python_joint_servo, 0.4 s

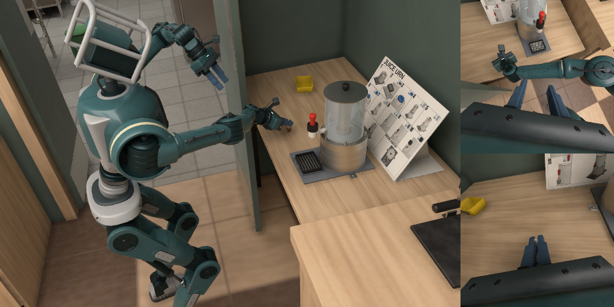R joints 76 -12 -114 44 -151 48 95, 671 90 45, 84 5 -55, 6 -100 0, 4. L joints 101 40 -69 125 90 -84 46, 393 49 345, 41 -38 -83, -68 -73 0, 40. Torso joints 348. Base. Camera 6 -1206 1080, 22 75 -63, 92 -37 -12
right.servo_j([1.324, -0.218, -1.998, 0.772, -2.641, 0.842, 1.659])
right.gripper.move(0.004)
left.servo_j([1.769, 0.692, -1.199, 2.184, 1.566, -1.463, 0.796])
left.gripper.move(0.040)
torso.move(0.348)
base.move(0.000, 0.000, 0.000)

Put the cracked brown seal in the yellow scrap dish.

right.servo_j([1.424, -0.145, -1.954, 0.938, -2.593, 0.925, 1.631])
right.gripper.move(0.000)
